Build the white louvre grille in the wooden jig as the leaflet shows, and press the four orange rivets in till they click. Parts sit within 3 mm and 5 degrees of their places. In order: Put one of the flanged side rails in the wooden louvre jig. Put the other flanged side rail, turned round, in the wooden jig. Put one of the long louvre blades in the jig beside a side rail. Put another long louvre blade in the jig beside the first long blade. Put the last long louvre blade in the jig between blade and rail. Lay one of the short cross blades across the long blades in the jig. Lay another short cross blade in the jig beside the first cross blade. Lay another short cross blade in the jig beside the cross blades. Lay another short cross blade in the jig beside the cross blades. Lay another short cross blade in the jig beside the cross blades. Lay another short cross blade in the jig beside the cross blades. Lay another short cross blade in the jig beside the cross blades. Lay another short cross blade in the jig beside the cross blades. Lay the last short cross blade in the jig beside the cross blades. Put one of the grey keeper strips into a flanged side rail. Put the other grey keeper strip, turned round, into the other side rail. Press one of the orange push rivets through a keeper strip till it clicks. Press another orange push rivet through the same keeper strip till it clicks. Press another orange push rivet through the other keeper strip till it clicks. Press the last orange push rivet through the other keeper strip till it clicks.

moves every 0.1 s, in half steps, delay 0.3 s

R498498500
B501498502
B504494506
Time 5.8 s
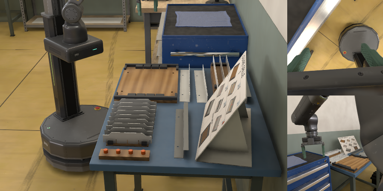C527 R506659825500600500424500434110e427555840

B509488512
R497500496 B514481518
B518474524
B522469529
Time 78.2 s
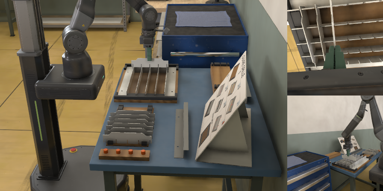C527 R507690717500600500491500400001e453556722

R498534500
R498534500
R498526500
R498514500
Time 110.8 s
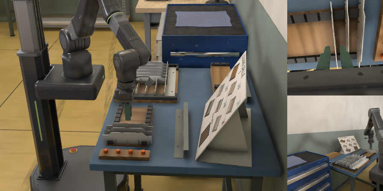C527 R486695585500600500491500400020e459579652

R498532502
R498524502
R498514502500500500480
hold
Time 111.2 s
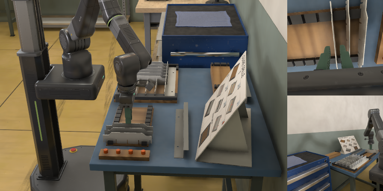C527 R486699585500600500491500400020e460581651

hold
hold
R500492502
R500480502
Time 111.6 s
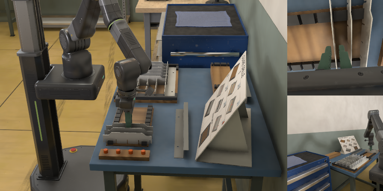C527 R486703585500600500491500400005e461583649

R498468502
R498458502
R500450510
R504442528
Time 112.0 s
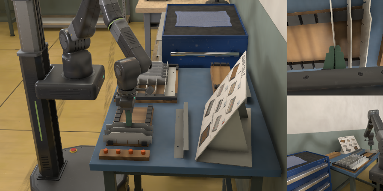C527 R486702585500600500491500400001e461582650

R511444559
R516456593
R522468616
R523478624
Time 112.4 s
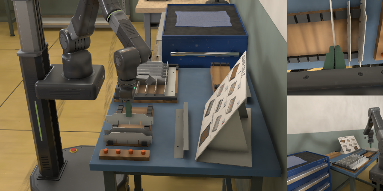C527 R486692587500600500491500400001e458576655

R523482626
R521486626
R521488626
R523490626
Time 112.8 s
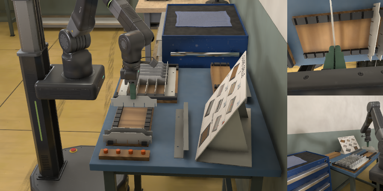C527 R491684610500600500491500400001e456566672

R524492628
R524494628
R523496626
R525500626
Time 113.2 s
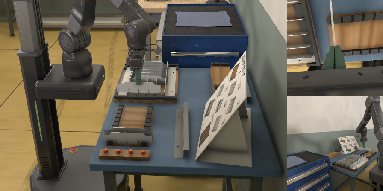C527 R495682637500600500491500400001e453559688

R524508620
R521520608
R514530579
R509534543
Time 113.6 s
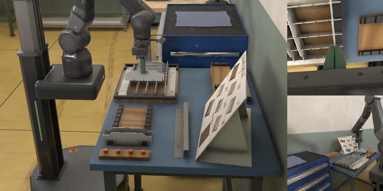C527 R500681664500600499491499400001e449555701

R504528516
hold
hold
R498498500
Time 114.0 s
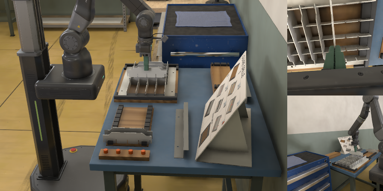C527 R503687681500600500491500400001e452556707

hold
R500504502
R500512502
R498520500
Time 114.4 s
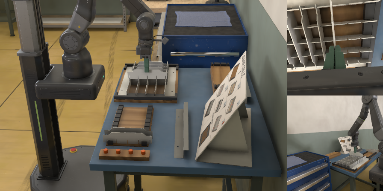C527 R504689681500600500491500400001e454556707

R498520500
R498524500
R498532500
R498536500
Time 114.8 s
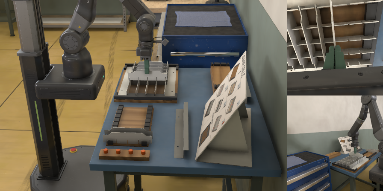C527 R504691681500600500491500400001e456557706

R500532500
R498520500
R498508500
hold
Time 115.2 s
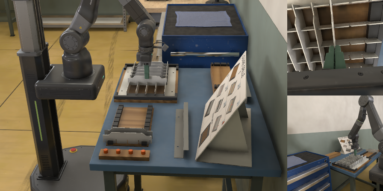C527 R504698681500600500491500400001e463560705

hold
R498498502498500500519
hold
R498500500
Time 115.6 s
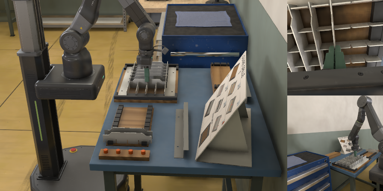C527 R504701681500600500491500400001e465561705

hold
hold
hold
R500490500
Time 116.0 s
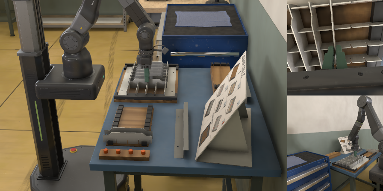C527 R504701681500600499491499400016e465561705

R500476500
R497460492
R495448479
R488450451
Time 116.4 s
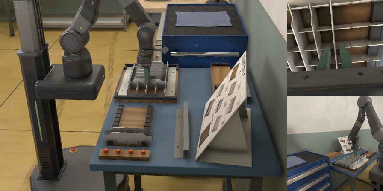C527 R504700681500600499491499400020e465561705

R483464418
R479476392
R478484382
R476488380
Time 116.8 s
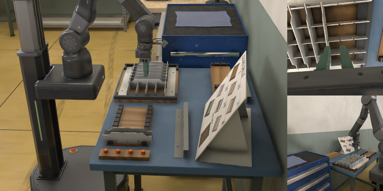C527 R502690674500600499491499400020e456557704

R476492380
R476494380
R475496378
R477498378
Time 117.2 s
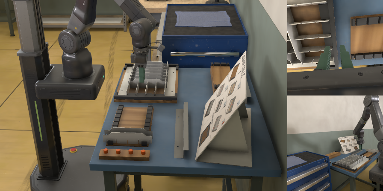C527 R498686648500600500491500400020e454558694

R478500380
R476500380
R476502380500500500500
R478504380
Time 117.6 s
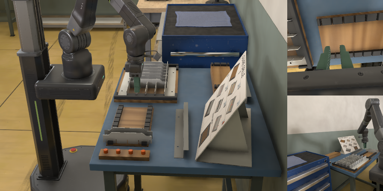C527 R493686622500600500491500400020e456562680

R478506382
R477512390
R479524402
R485534429
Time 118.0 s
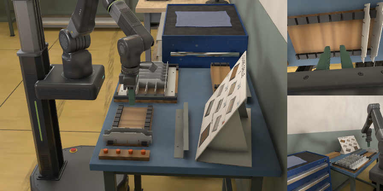C527 R489686596500600501491501400020e457570664

R492536463
R498524488
R498510500
hold
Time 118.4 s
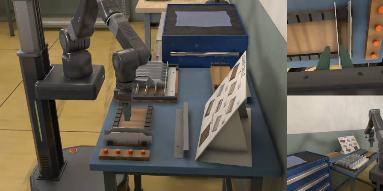C527 R485692577500600501491501400020e458580650

hold
R500498502
hold
hold
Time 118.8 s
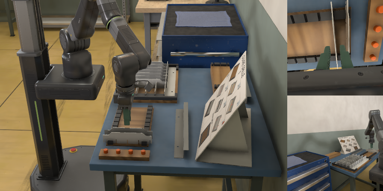C527 R485695576500600500491500400020e459583648

R501498504
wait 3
R498504502
R498514502
R498526500
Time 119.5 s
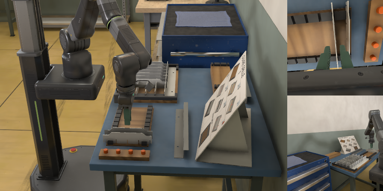C527 R485695576500600500491500400020e459583648

R498534500
R498530502
R498520502498500500480
R498508502
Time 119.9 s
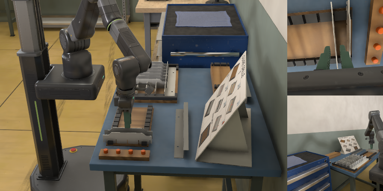C527 R485699576500600500491500400020e460584647

hold
hold
hold
hold
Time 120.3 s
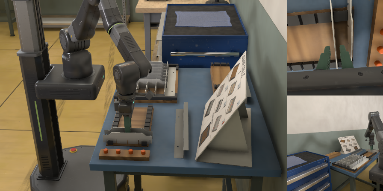C527 R485703576500600500491500400020e461586645

hold
R498488502
R498474502
R498462502
R501454504
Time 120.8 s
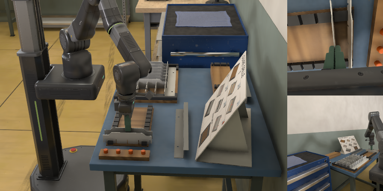C527 R485703576500600500491500400001e461586645

R503444520
R506440542
R513448575
R518464604
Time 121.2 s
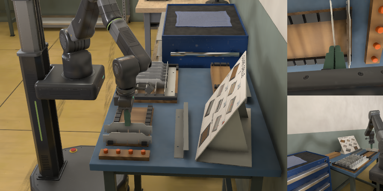C527 R485696577500600499491499400001e460583648

R523474622
R523480626
R523484626
R523486626
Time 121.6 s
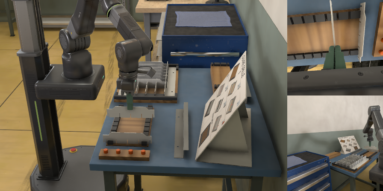C527 R488686591500600499491499400001e457572660

R523488626
R523492626
R523494626
R523494626
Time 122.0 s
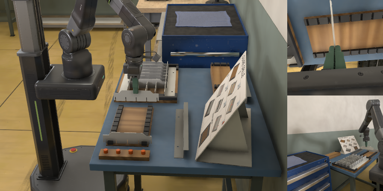C527 R493682618500600499491499400001e455563677

R523498626
R523502624
R521514612
R517524595
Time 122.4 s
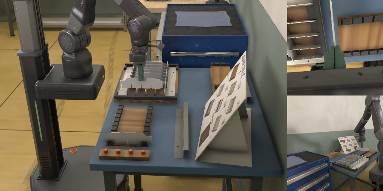C527 R498681645500600499491499400001e452557693

R511532561
R507534529
R503522508
hold
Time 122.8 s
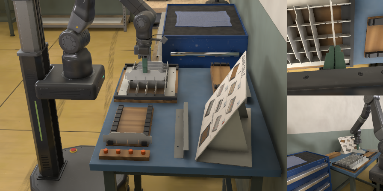C527 R502684669500600499491499400001e451556703

R498500500
hold
hold
R500506500502500500500
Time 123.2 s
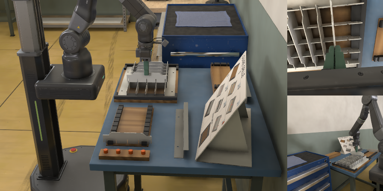C527 R503689673500600499491499400001e455557703

R500514500
R500520500
R498522502
R498528502
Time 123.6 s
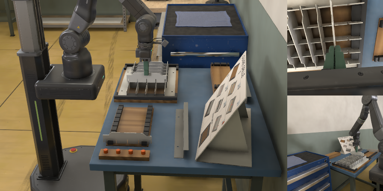C527 R503689673500600500491500400001e456557703

R498534500
R498534500
R498526500
R500514502
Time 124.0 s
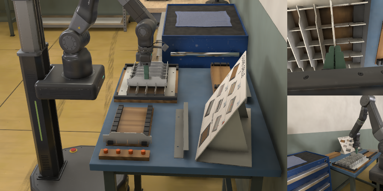C527 R503695673500600500491500400001e460559701

hold
hold
hold
hold
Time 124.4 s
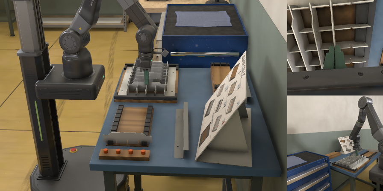C527 R503701673500600500491500400001e466562700

R498498500
hold
R498500500
R498500500
hold
hold
R498500500500500500519
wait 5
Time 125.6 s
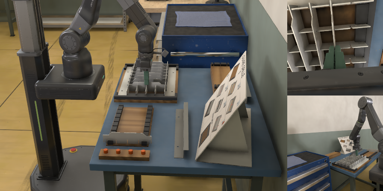C527 R503701673500600500491500400001e466562700

R498490500
R498474500
R497460492
R495450479
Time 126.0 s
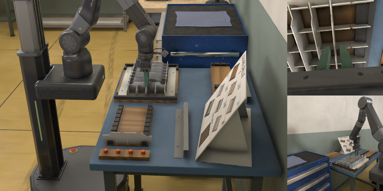C527 R503701672500600500491500400020e466562700

R490452451
R483462418
R477476392
R476484382
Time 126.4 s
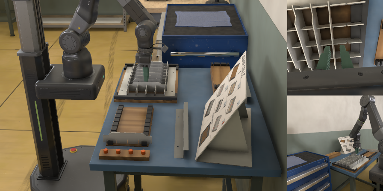C527 R503693670500600500491500400020e459559701

R476490380
R476492380
R476494380
R478496380
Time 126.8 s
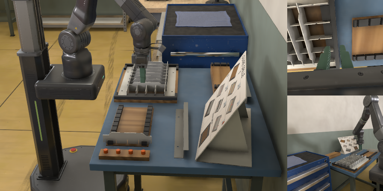C527 R499687649500600501491501400020e456559692

R478498380
R476498382
R476500382
R476502382
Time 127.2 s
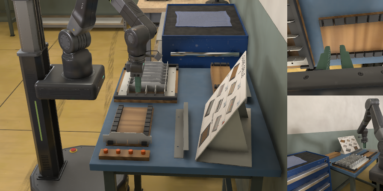C527 R494686623500600501491501400020e457563678

R476504382
R476506382
R477514390
R481526402
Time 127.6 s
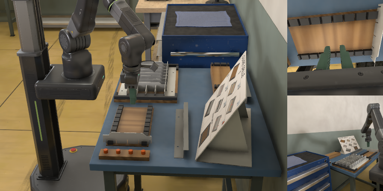C527 R490686597500600501491501400020e458571663

R485532429
R493534465
R496524488
hold
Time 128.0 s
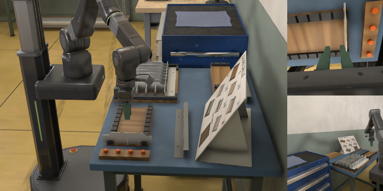C527 R485689573500600501491501400020e458583647

R498500502
hold
hold
hold
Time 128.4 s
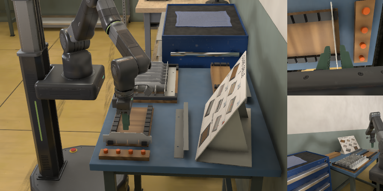C527 R484695568500600501491501400020e459587643

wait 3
R498506502
R498514502
R498526502
R500534502
R498532502
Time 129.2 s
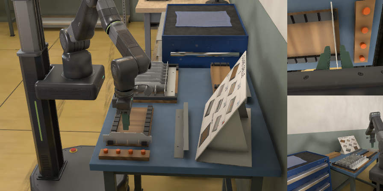C527 R484695568500600500491500400020e459588642

R498520502498500498480
R498508502
R498500502500500500500
hold
